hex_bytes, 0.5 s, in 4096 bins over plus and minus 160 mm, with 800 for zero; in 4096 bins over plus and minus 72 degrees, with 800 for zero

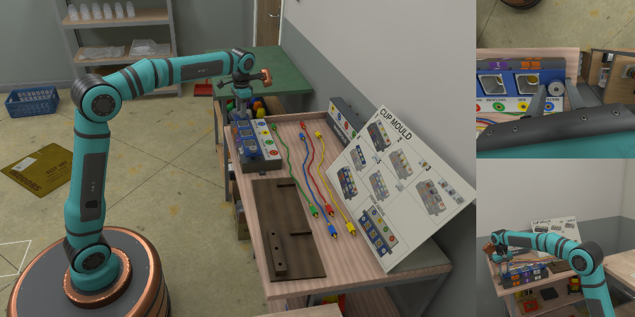R 11 709 1238, 0 100 0, -37 0 93, 37. Camera 1671, 0 61 79, 100 0 0

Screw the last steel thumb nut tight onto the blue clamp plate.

8027FF8048088041CCA8C
